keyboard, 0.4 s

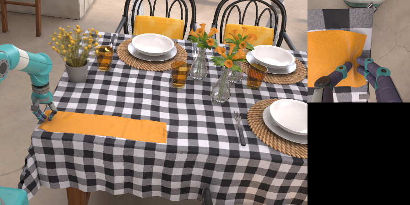R -343 853 1018, -2 100 1, -100 -2 3, 7, tips 0 -19 123, 10 2 123, -10 2 124. Camera 1628, 4 59 80, 100 -7 0

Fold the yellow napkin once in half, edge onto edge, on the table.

> a1 r6 x7 thumb 0 10 -4 index 0 -5 -4 middle 0 -5 -4
